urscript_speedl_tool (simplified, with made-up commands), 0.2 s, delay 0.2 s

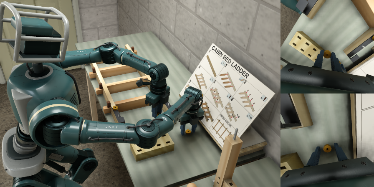R 221 948 968, 0 100 0, 94 0 35, 45. L 73 832 959, 0 100 0, 64 0 77, 24. Base. Camera 964, 0 60 80, 100 0 0

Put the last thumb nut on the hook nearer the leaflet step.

right: speedl(in_tool([0.000, 0.000, 0.000, 0.00, 0.00, 0.00]), a=5)
right: rq_move(243)
left: speedl(in_tool([0.000, 0.000, 0.000, 0.00, 0.00, 0.00]), a=5)
left: rq_move(255)
set_base([0.000, 0.000, 0.00])
